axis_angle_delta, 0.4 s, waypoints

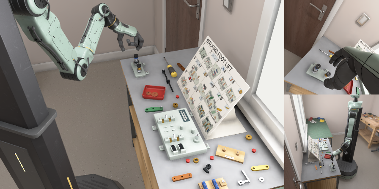R 638 -70 160, 1 -3 -100, 49 -87 3, 60, tips 19 17 149, 31 95 150, 8 96 150, -14 49 79. Base. Camera -578 -664 965, 70 31 -65, 37 -93 -5

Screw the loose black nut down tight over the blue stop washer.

position: -4.9 0.6 2.7; rotation: -0.01 0.00 1.00 23.0; gripper: 6.0; thumb: 0.0 -0.1 0.0; index: 0.0 0.0 0.0; middle: 0.0 0.0 0.0; ring: 0.0 0.0 -0.1
base: 0.0 0.0 0.0
